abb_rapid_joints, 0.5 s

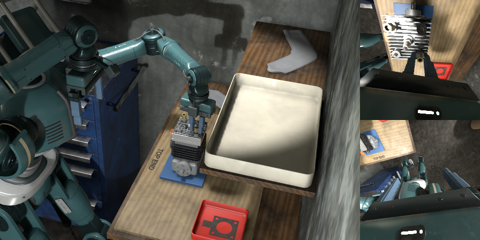R joints 164 32 -117 89 -31 110 -128, 311 -166 527, 0 0 -100, 0 -100 0, 110. L joints 104 44 -97 91 -80 92 -53, 504 224 222, 1 -1 -100, 99 -16 1, 22. Torso joints 421. Base. Camera 799 -1071 1240, -21 77 -60, 96 29 3
T_ROB_R: MoveAbsJ [163.9,32.0,-117.1,88.7,-30.7,110.2,-127.7], vmax, fine, tool0;
T_ROB_R: g_MoveTo 110.0;
T_ROB_L: MoveAbsJ [104.2,43.7,-97.0,90.6,-79.9,92.1,-52.8], vmax, fine, tool0;
T_ROB_L: g_MoveTo 21.9;
Set_torso [420.9];
Set_base [0.0,0.0,0.0];

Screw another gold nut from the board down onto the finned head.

T_ROB_L: MoveAbsJ [104.0,43.6,-96.9,90.2,-79.5,92.3,-59.6], vmax, fine, tool0;
T_ROB_L: g_MoveTo 0.0;
Set_base [0.0,-0.1,0.0];
